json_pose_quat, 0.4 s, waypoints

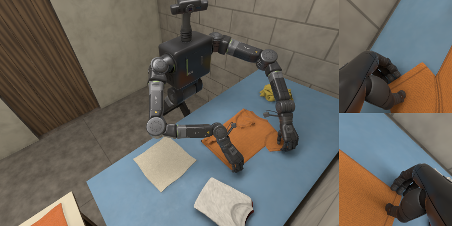R 541 -162 820, 4 0 -100, 100 3 4, 28, tips 15 25 124, 21 68 126, 4 68 125, -12 69 121, -27 71 109. L 634 122 820, 4 -2 -100, -82 57 -4, 28, tips 15 -25 124, 21 -68 125, 4 -68 125, -13 -69 121, -27 -71 109. Base. Camera 790 -679 1712, -61 39 -69, 61 79 -9
{"right": {"position": [0.541, -0.162, 0.820], "rotation": [0.014, 0.695, 0.719, 0.014], "gripper": 0.028, "thumb": [0.015, 0.025, 0.124], "index": [0.021, 0.068, 0.126], "middle": [0.004, 0.068, 0.125], "ring": [-0.012, 0.069, 0.121], "little": [-0.027, 0.071, 0.109]}, "left": {"position": [0.634, 0.122, 0.820], "rotation": [0.011, -0.462, 0.886, -0.019], "gripper": 0.028, "thumb": [0.015, -0.025, 0.124], "index": [0.021, -0.068, 0.125], "middle": [0.004, -0.068, 0.125], "ring": [-0.013, -0.069, 0.121], "little": [-0.027, -0.071, 0.109]}, "base": [0.000, 0.000, 0.000]}

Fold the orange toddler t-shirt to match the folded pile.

{"right": {"position": [0.541, -0.162, 0.815], "index": [0.021, 0.069, 0.125], "little": [-0.027, 0.070, 0.109]}, "left": {"position": [0.634, 0.122, 0.816], "index": [0.021, -0.069, 0.125]}}
